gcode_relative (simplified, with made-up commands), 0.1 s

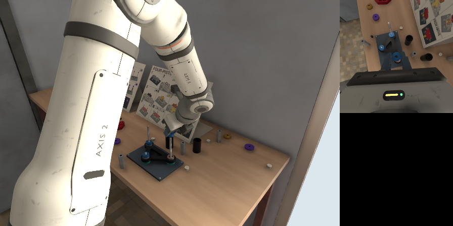R 545 189 153, 15 58 -80, 97 -25 0, 25. Base. Camera 46 -217 571, 68 56 -47, 63 -78 -1

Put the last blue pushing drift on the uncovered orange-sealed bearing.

G91 G1 X-0.1 Y-0.2 Z-2.8 A0.0 B0.0 C0.0 S20.4
